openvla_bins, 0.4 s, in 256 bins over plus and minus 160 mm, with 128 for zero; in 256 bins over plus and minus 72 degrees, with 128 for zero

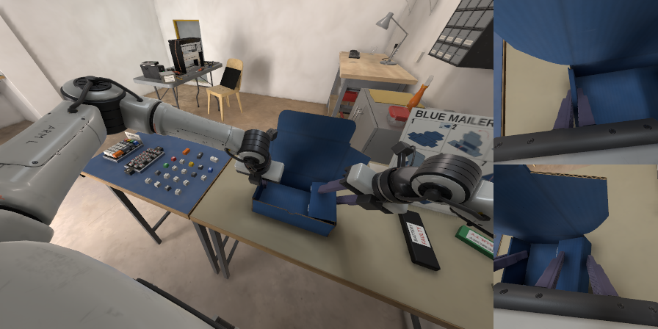R 255 92 498, -19 27 95, 83 55 1, 50. L 57 68 588, 16 41 90, 93 25 -28, 9. Base. Camera 474, 0 -74 -67

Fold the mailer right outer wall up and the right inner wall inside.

124 143 145 114 151 102 99 128 128 128 128 128 128 8 128 128 128
